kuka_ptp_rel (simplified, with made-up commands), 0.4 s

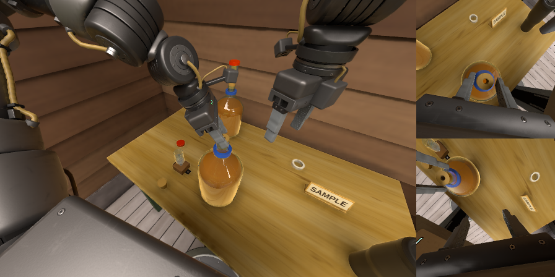R joints 144 7 -101 104 -71 50 -39, 396 -38 1135, 1 0 -100, 77 -64 1, 70. L joints -35 146 63 136 -35 17 132, 395 93 1067, 18 -47 -86, -94 -34 -1, 43. Torso joints 628. Base. Camera 126 30 1327, 66 26 -70, 37 -93 0

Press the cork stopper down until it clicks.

R: PTP_REL {A1 -0.01, A2 -0.05, A3 -0.05, A4 -0.09, A5 -0.01, A6 0.02, A7 -0.07}
L: PTP_REL {A1 1.23, A2 0.19, A3 0.46, A4 -1.89, A5 0.22, A6 3.06, A7 -0.19}
